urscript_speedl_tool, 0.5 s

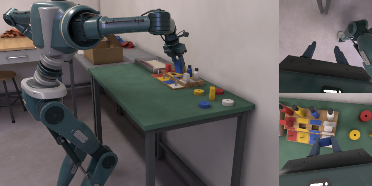R 200 402 1539, 31 91 29, 68 0 -74, 34. L -498 602 1838, 9 100 2, 26 0 -97, 60. Base. Camera 1305, 0 34 94, 100 1 0

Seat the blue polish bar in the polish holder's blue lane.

speedl(in_tool([0.091, -0.084, 0.072, -0.24, 0.00, 0.53]), a=5) # right
rq_move(188) # right
speedl(in_tool([0.000, 0.000, 0.000, 0.00, 0.00, 0.00]), a=5) # left
rq_move(115) # left
set_base([0.000, 0.000, 0.000])
